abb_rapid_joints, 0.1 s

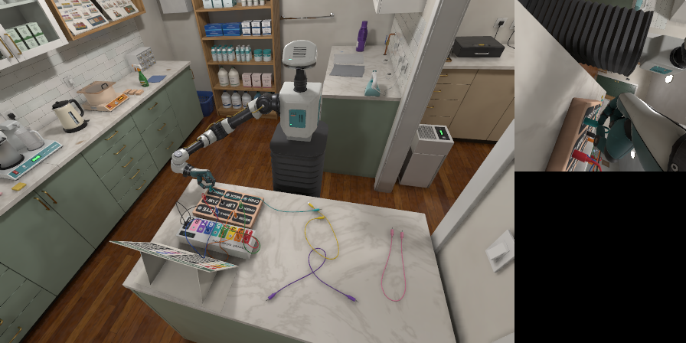R joints 17 59 68 124 -106 -165, 407 -421 941, 62 64 -46, -72 69 0, 0, tips 16 39 107, 19 54 109, 7 45 63, -10 43 56, -22 42 51. Torso joints 366. Base. Camera 1198 172 1898, -69 -27 -68, -28 96 -9
MoveAbsJ [17.2,59.0,67.9,124.0,-105.5,-165.0], vmax, fine, tool0;
g_MoveTo 0.0;
Set_thumb [16.1,38.6,106.7];
Set_index [18.7,53.7,109.1];
Set_middle [6.8,44.9,62.8];
Set_ring [-9.8,42.8,56.3];
Set_little [-22.3,41.7,51.0];
Set_torso [366.3];
Set_base [0.0,0.0,0.0];

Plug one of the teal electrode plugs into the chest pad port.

MoveAbsJ [17.3,58.5,67.2,123.1,-105.7,-165.4], vmax, fine, tool0;
Set_thumb [19.9,55.1,96.2];
Set_index [22.7,35.7,96.2];
Set_ring [-10.0,43.0,56.9];
Set_little [-21.9,41.7,51.4];
Set_base [0.1,0.0,0.0];
